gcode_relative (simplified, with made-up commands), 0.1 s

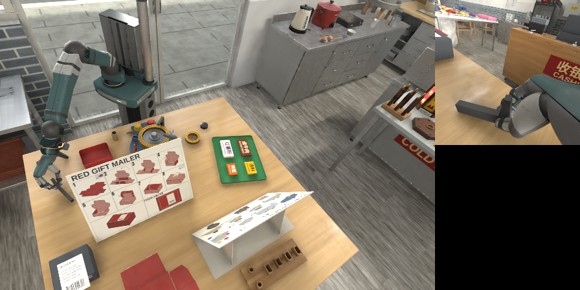R 739 259 36, 12 47 -87, 97 -25 0, 6, tips 15 34 124, 25 55 126, 5 56 125. Base. Camera 980 984 1007, -63 -17 -76, -41 90 13

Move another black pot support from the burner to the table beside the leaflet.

G91 G1 X-3.4 Y-0.1 Z-4.8 A2.3 B-0.6 C-2.0 S0.0
